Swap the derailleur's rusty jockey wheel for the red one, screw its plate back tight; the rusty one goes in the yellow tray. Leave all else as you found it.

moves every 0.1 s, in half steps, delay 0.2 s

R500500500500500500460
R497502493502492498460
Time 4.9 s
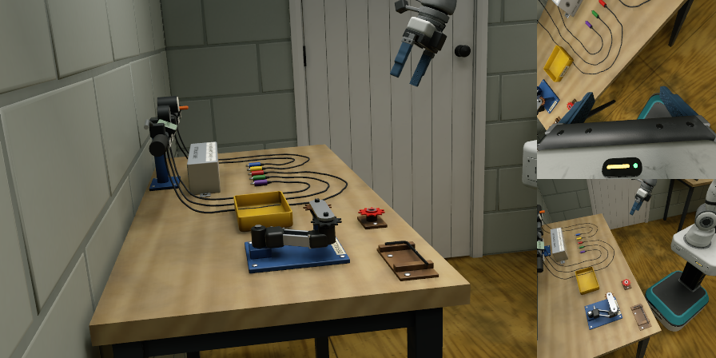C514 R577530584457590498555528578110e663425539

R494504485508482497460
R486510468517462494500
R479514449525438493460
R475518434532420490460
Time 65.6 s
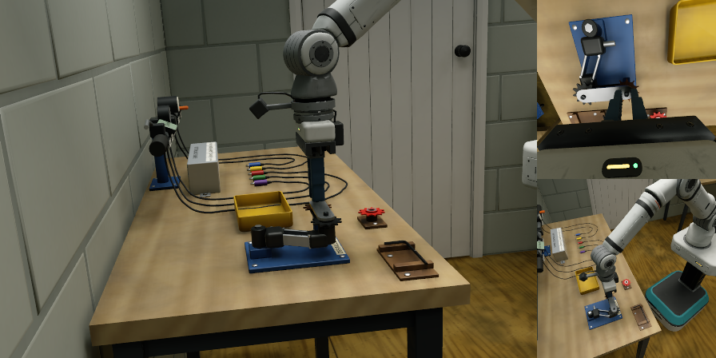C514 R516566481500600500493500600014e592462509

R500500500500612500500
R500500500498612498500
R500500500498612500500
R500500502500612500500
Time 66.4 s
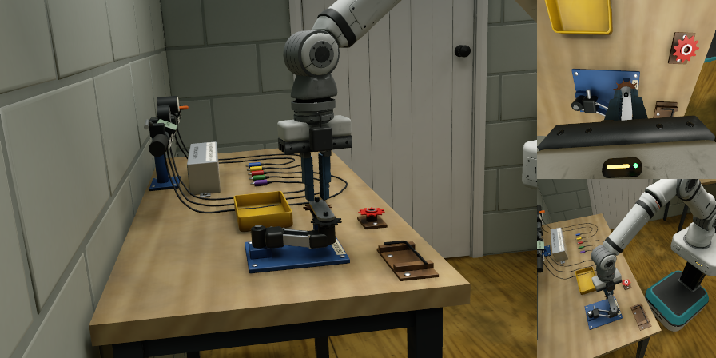C514 R516566481500600500599500511014e592462509

R502500498500612500500
R500500500498612498500
R500500502498612498500
R500500502500612500500
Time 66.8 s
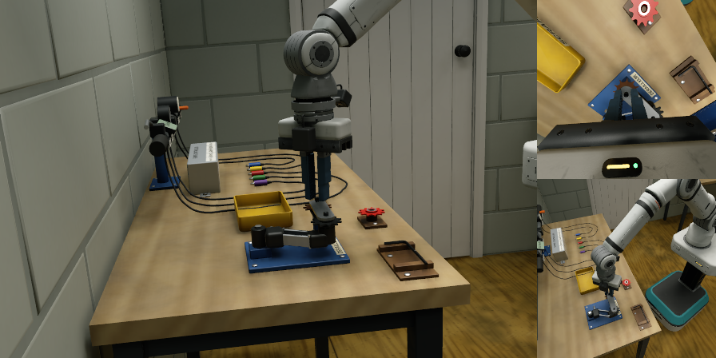C514 R516566481500600500576500435014e592462509

R502500500500612500500
R500500498498612500500
R500500500498612500500
R500500500500610500500
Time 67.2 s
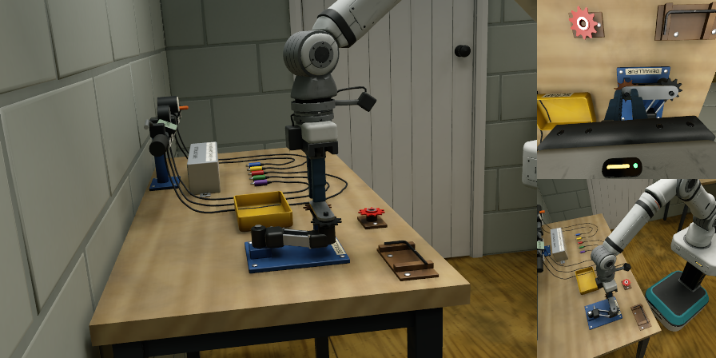C514 R516566481500600500505500400014e592462509

R500498500500610500500
R500498500498612500500
R500500500498612500500
R500500500500612500500
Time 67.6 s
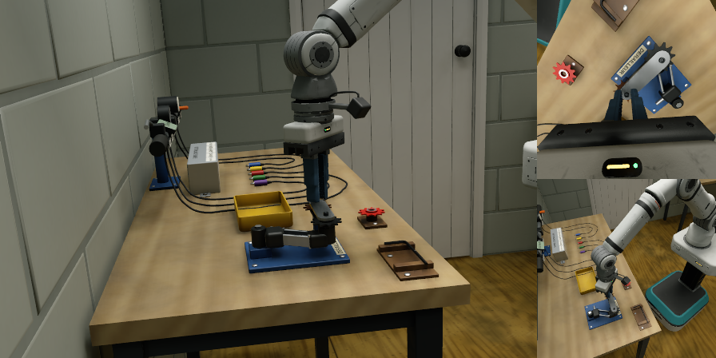C514 R516566481500600500431500428014e592462509

R500500500500612500500
R502500500498612500500
R502500502498612500500
R500500500500612500500
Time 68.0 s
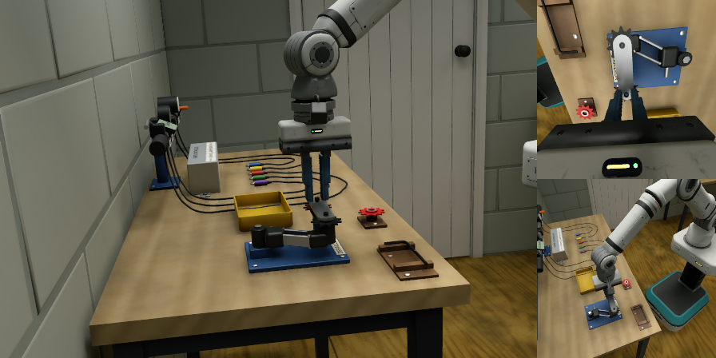C514 R515566481500600500400500501014e592462509

R500500500500604500500
R500500500500566500500
hold
R500498500500504500500
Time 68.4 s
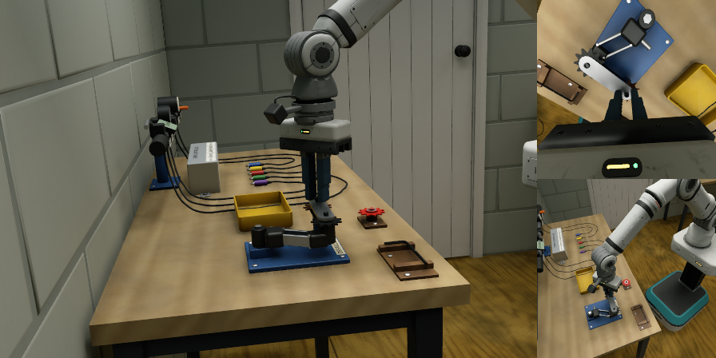C514 R516566481500600500431500572014e592462509

hold
hold
R500500500500498500486
hold
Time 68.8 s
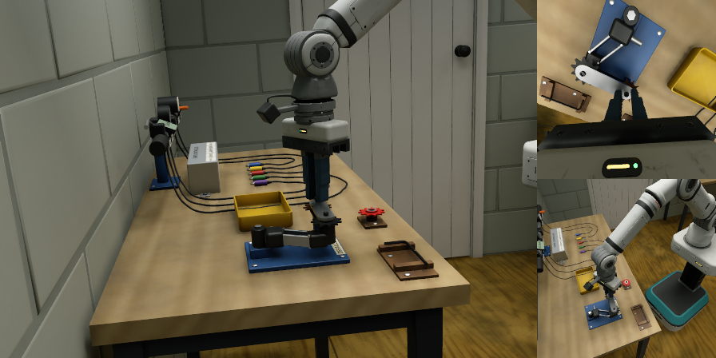C514 R516566481500600500439500580014e592462509

hold
hold
R502500500500494500500
R502500500500458500500
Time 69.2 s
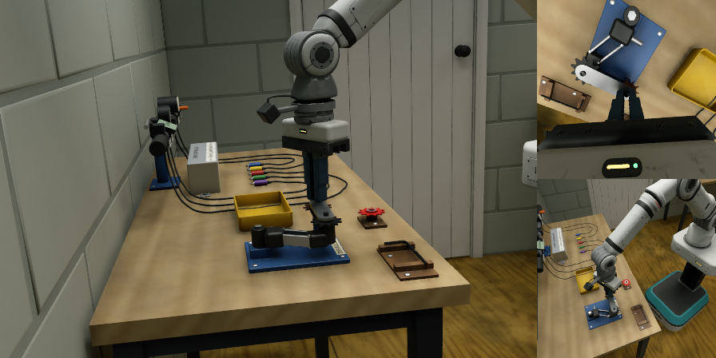C514 R516566481500600500439500579007e592462509

R502500500500418500500
R502500500500398500500
R502500500502394498500
R502500500502392498500
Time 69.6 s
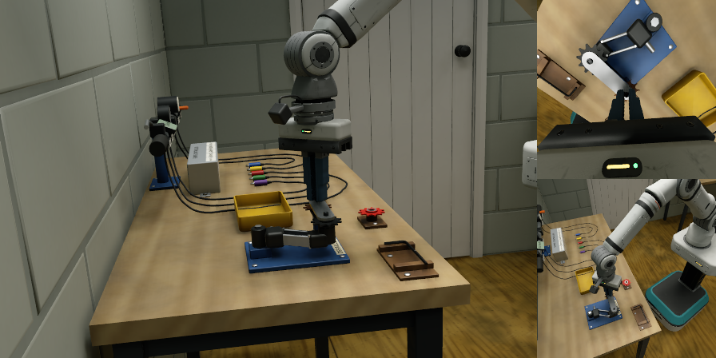C514 R515566481499600500413500549007e592462509

R502500500502392500500
R502500500500394500500
R502500500500394498500
R502498500502392498500
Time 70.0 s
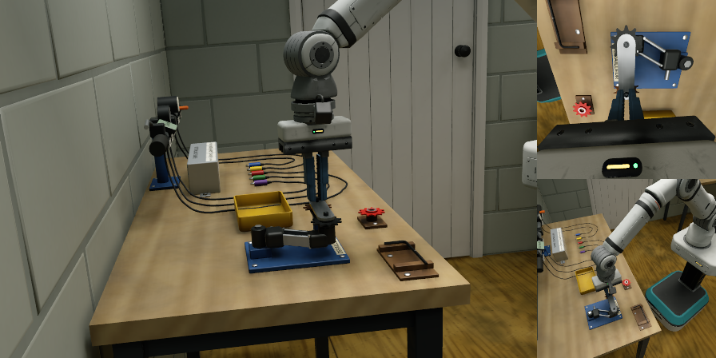C514 R515566481499600500403500474007e592462509

R502498500502392500500
R502498500502394500500
R502498500502394498500
R502496500502392498500
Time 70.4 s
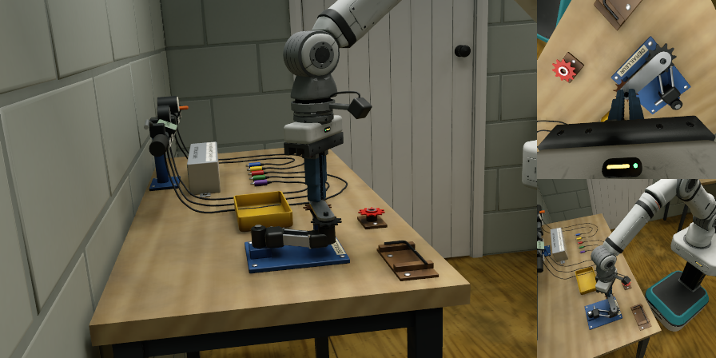C514 R515566481500600501450500413007e592462509

R500496500500392500500
R502498500500394500500
R502498500502400500500
R502498500502436500500
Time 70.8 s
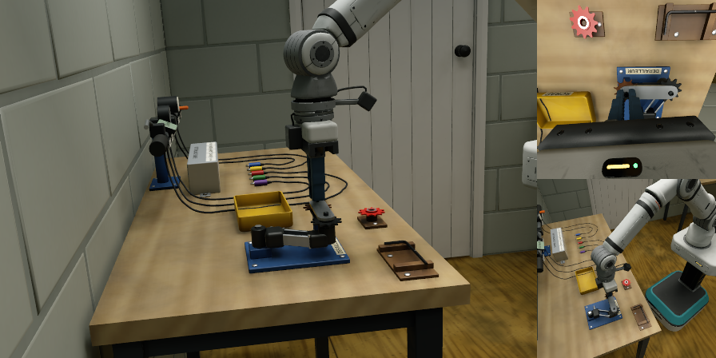C514 R516566481500600501525501403007e592462509

hold
hold
R500498500500500498500
hold
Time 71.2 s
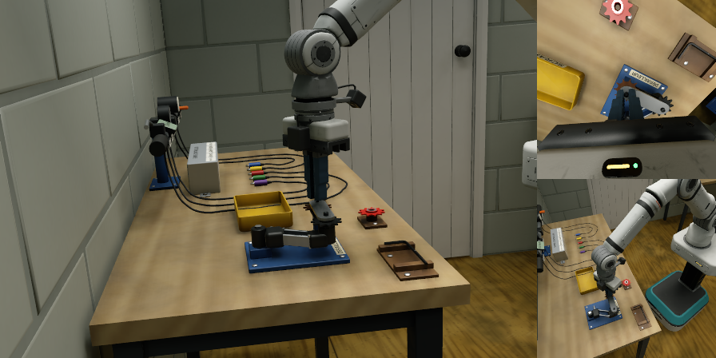C514 R516565481499600501559501420007e592461509

R500500502
hold
hold
R500494500
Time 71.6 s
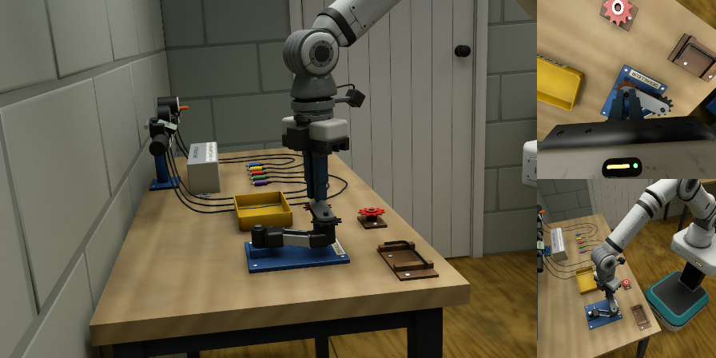C514 R516565481500600501560501420007e592462509

R500490502500498502500
R499482508500486502500
R497480518499472504500
R495490534499452504500
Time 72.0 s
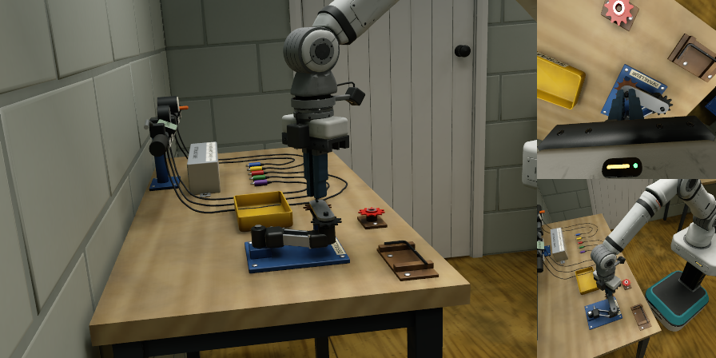C514 R515564481499600501561501421007e592461509

R495508548500434502500
R494532554500422502500
R495552552502418500500
R496568542502422498500
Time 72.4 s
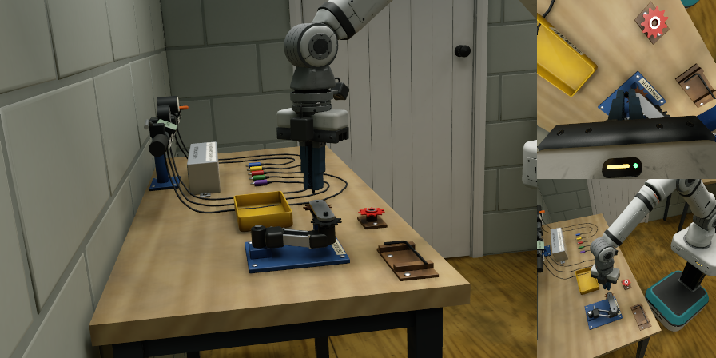C514 R515564489497600499587502450007e593459513

R497576532503432496500
R497564520502454498500
R501542508502474498500
R502522502500488500500
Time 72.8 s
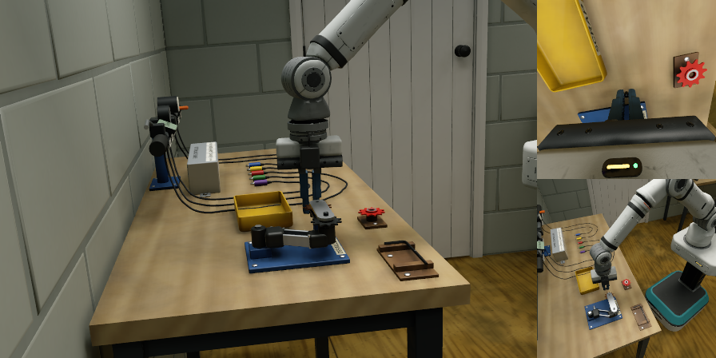C514 R514578497500600499600500500007e588464516

R500510500500496500510
R500504500500500500507
hold
hold
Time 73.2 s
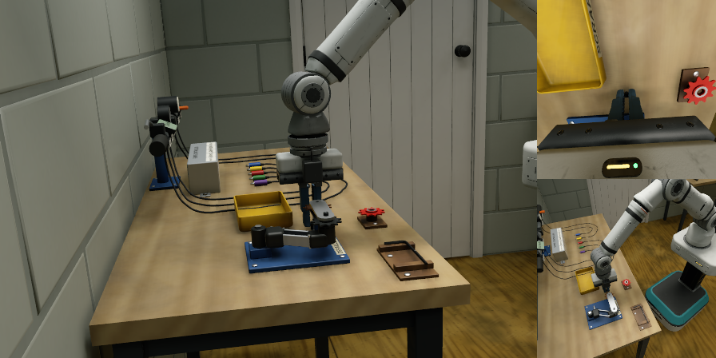C514 R514583498500600500600500508010e585467516

hold
hold
R500498500
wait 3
R500494500
R500484498498500500524
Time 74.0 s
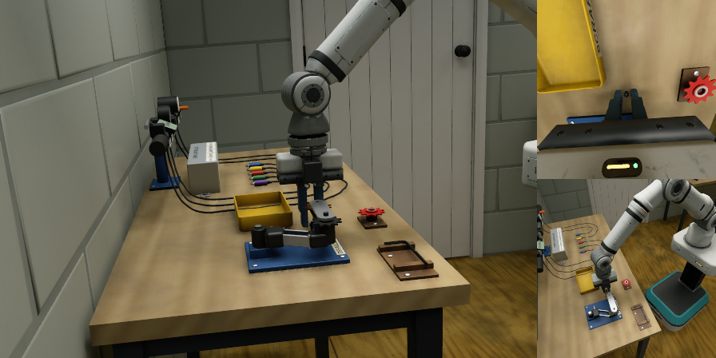C514 R514583498500600500600500508014e585467516

R501464494494502501500
R502446486490502501500
R505434466482502501500
R506434444474500500500
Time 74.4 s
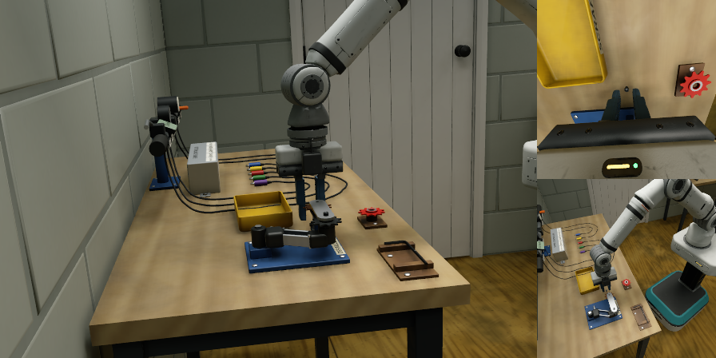C514 R514578497499600497600501507025e587465517

R507444424466498497500
R508458412462498497500
R508482414464498495500
R509502424469498494500
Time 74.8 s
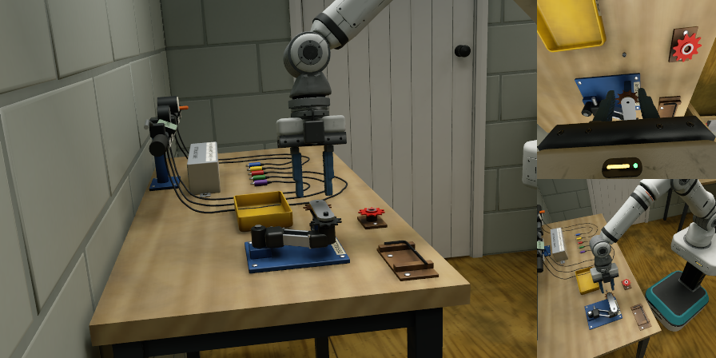C514 R515565484500597477600502507038e591459518

R507518450479498495500
R503524476488500496500
R503518492
R500512500498500500462
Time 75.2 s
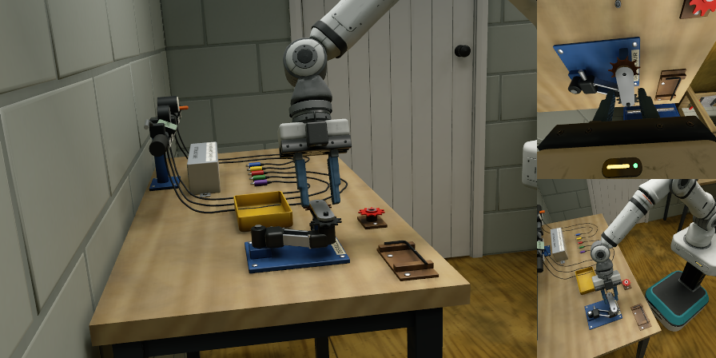C514 R516566471503591459600500508038e590461516

R500506500
hold
hold
hold
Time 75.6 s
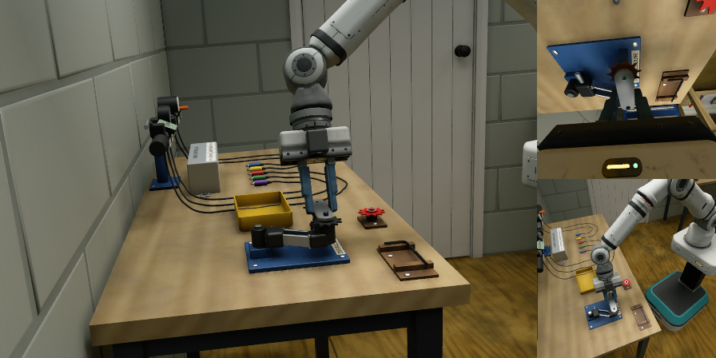C514 R516568470504590457600500508026e589463516

hold
R500500502502500500500
R500498502504500501500
R500498500506500501500
R502498500506502501500
R504498501504510501500
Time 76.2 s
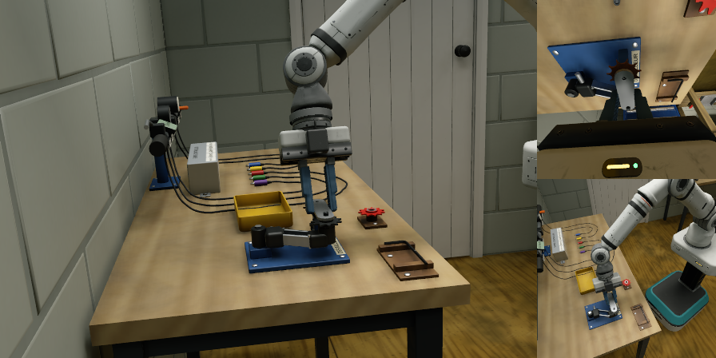C514 R516568470504591459600500508025e589463515

R506498499504520501500
R510498499502530500500
R512500498500540500500
R512500498500544500500
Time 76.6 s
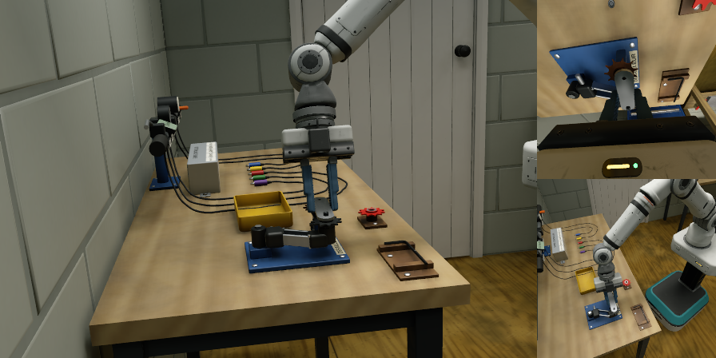C514 R517568470500592462600500501025e590461515

R512498498500544500500
R513498496500544500500
R513498496500544500500
R511498493500544500500
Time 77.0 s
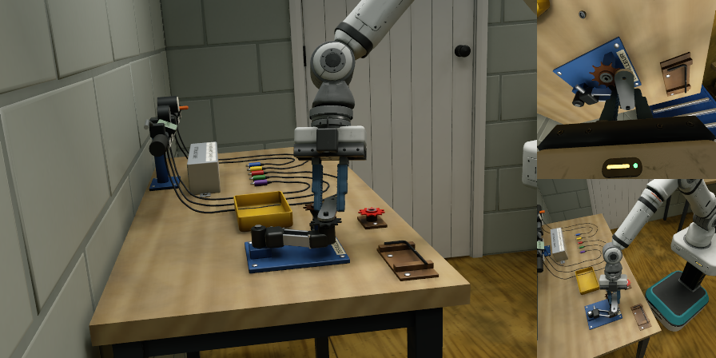C514 R519568470489593464596500471025e596456514

R511498493500544500500
R511498492498544500500
R509498491498542500500
R507500493496532501500
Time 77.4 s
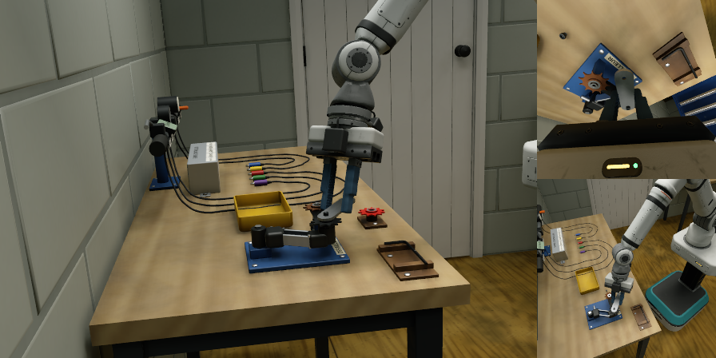C514 R522568468478593470581500441025e600452512

R505500495493520505500
R503502496491508507500
R500502500493502509500
R500502500495500507500
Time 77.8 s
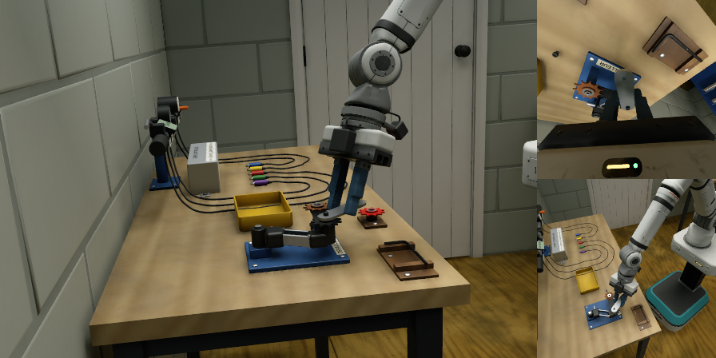C514 R523568467470591473565499424025e603450510

R500500502497500506513
hold
hold
hold
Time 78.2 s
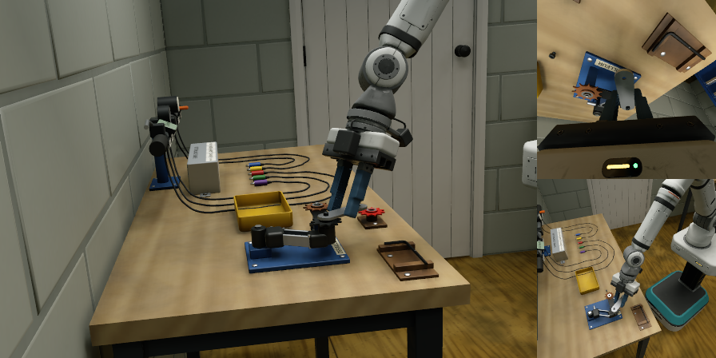C514 R523569467464589470564500423025e604450510

hold
hold
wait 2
R500492500498502500500
R500484500496508497522
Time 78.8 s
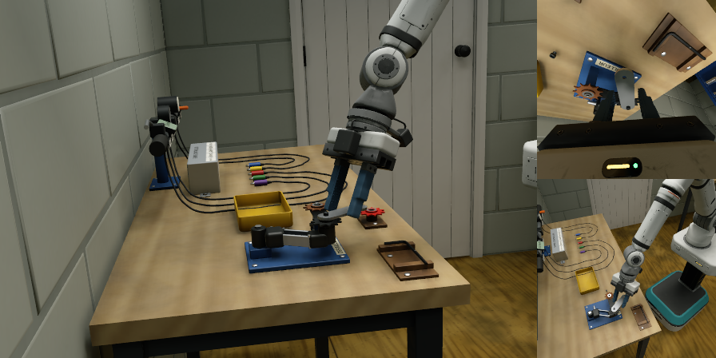C514 R523569467464588470564500423038e604450511

R500476502489524490500
R497474506482542483500
R492478511473560474500
R490484515468574469500
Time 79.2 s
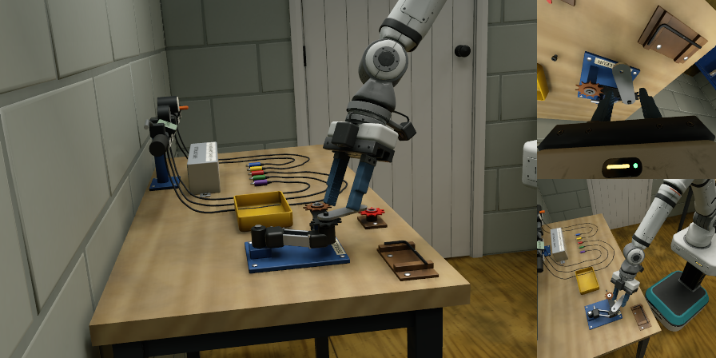C514 R523565467464588469554493416047e605448511

R490490517467582465500
R492492515467584463500
R490496517467584463500
R489498519467586463500
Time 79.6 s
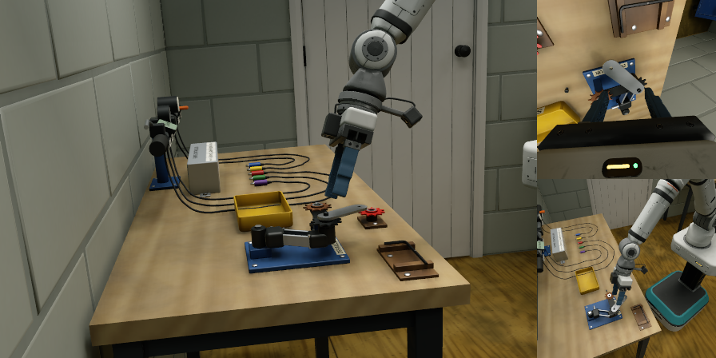C514 R521562470467589468499466406060e605448514

R490498517467586461500
R490498517469586461500
R490500517471586462500
R490502517471586462500
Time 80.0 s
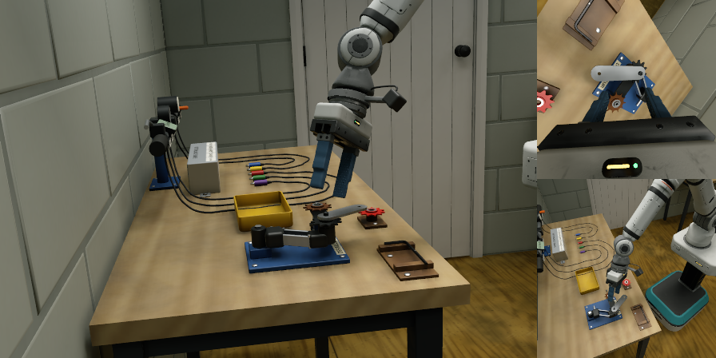C514 R519561474471589466436455437060e603448516

R490502517473584460500
R490502517473582460500
R492506515475580462500
R492508515479574465500
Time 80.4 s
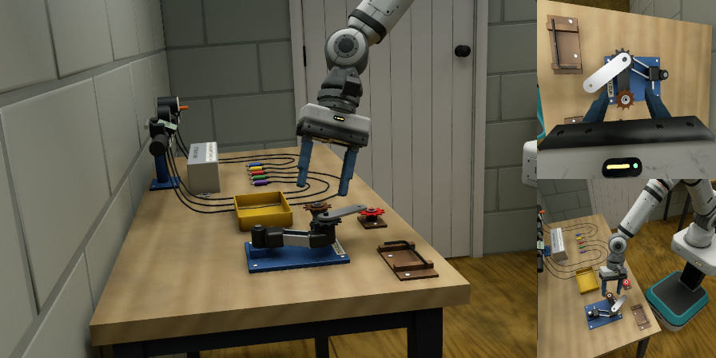C514 R517562478475590464404472497060e601450518

R494508511486556472500
R497506506491536480500
R500502502495518491500
R500500502
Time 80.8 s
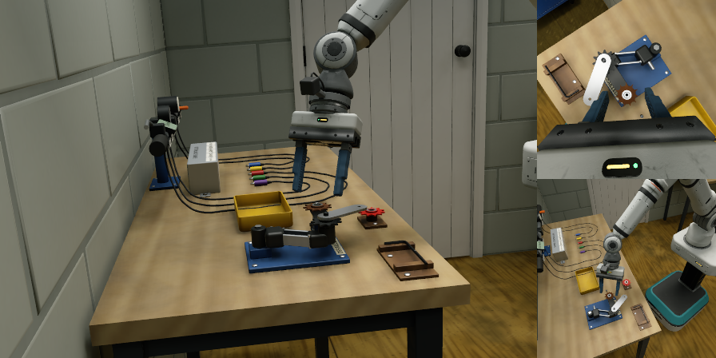C514 R515563480479591463410497544060e598452520

hold
hold
R500506500500506500500
R500516500500510500500
R500524498500512500500
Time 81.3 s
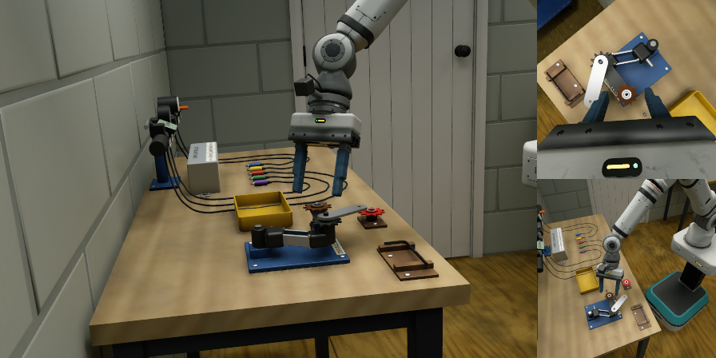C514 R515564480479590463412500548060e598452520

R500528498500512500500
R500524500500508500500
R500514500
R500504500
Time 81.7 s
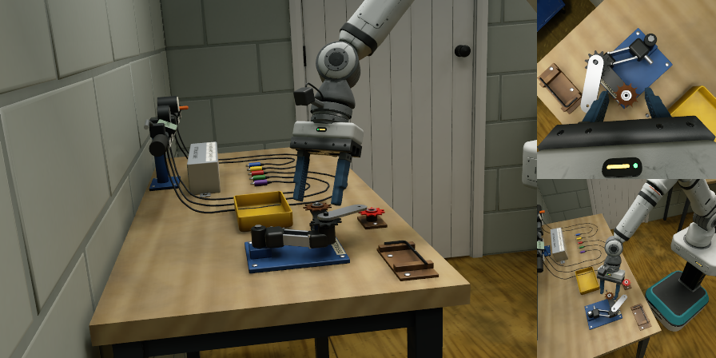C514 R515568480476590465417500555060e597453519

R500500500
hold
R500500500500500500460
R500500500500500500460
R500500500500500500460
R500498500500500500460
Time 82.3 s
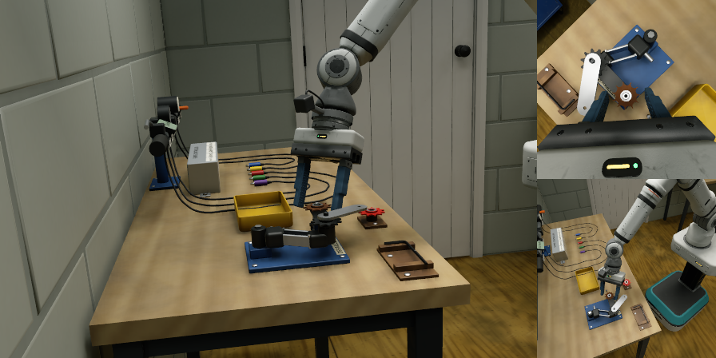C514 R515570480476590465417500556060e596454519

R500498500500500500460
R500498500500500500490
R500500500500500500490
R500500500500500500490
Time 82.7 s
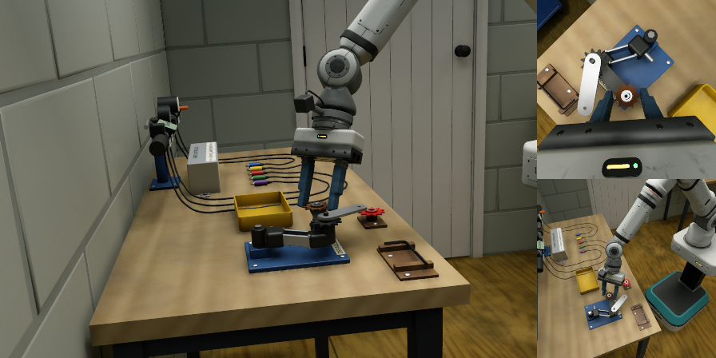C514 R515570480476591465417500556045e596454518

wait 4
R500496500
R500492502
R500486502
R495480505500502502500
R484474524500506502500
R471470546500512502500
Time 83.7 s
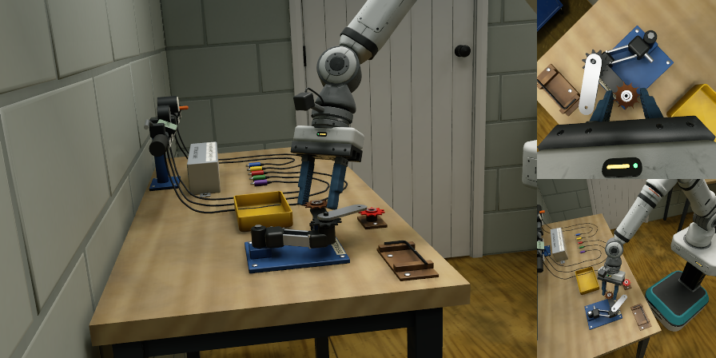C514 R515569480476591465417500556045e596454519

R458478569498518502500
R448488583500522502500
R440502595500524502500
R442512595500524500500
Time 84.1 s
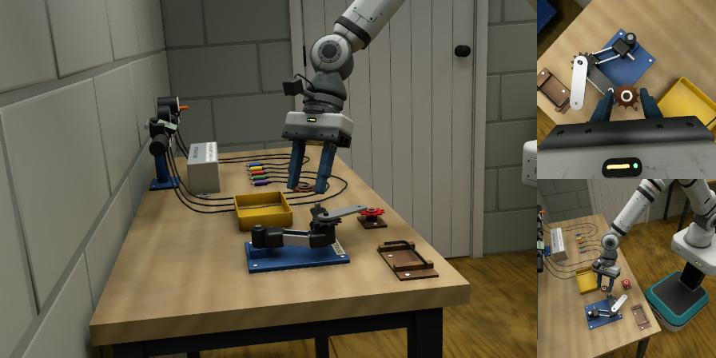C514 R510564489472590466422499563045e597452523

R447524585500524500500
R455530574502520498500
R468530552502514498500
R482524530500508498500
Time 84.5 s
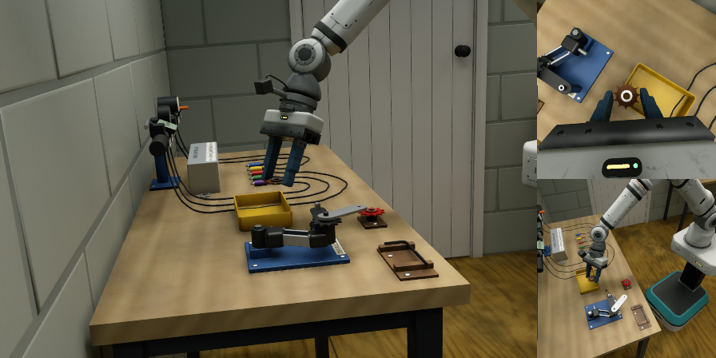C514 R498566508467590471434500575045e591456531

R492512511
hold
R500500500
hold
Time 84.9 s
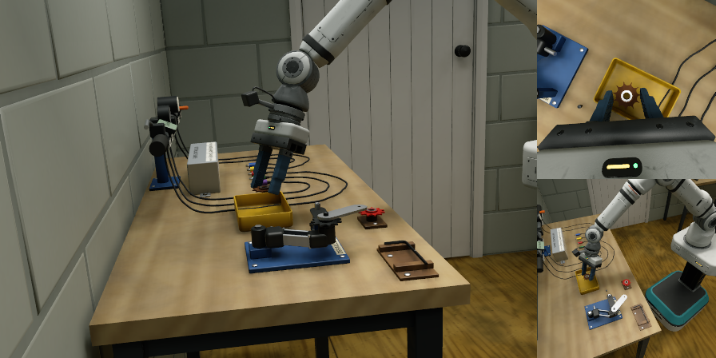C514 R493571516466590474440500580045e587461534

R502502500
R502510500500506500500
R502522500500514500500
R504538501500520500500
R504546501500522500500
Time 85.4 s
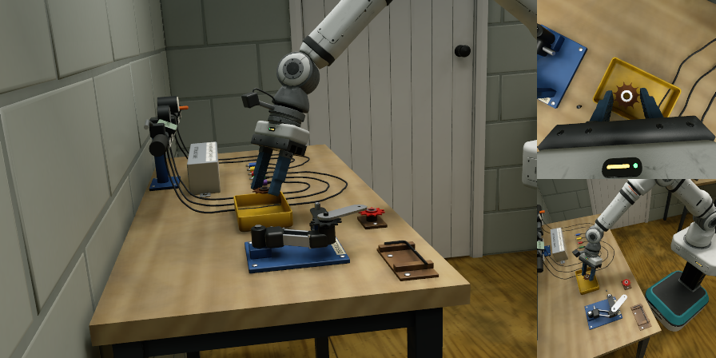C514 R494572516466590475441500581045e587461534

R504540503500518500500
R502528502500510500500
R500516502
R500510500500502500510
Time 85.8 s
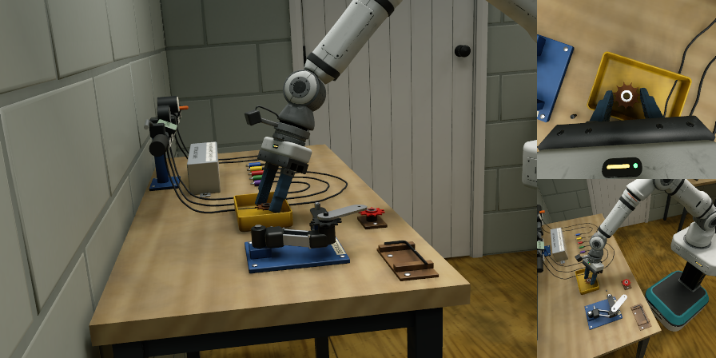C514 R494580516463590480453500588045e585464532

hold
hold
R500500500
hold
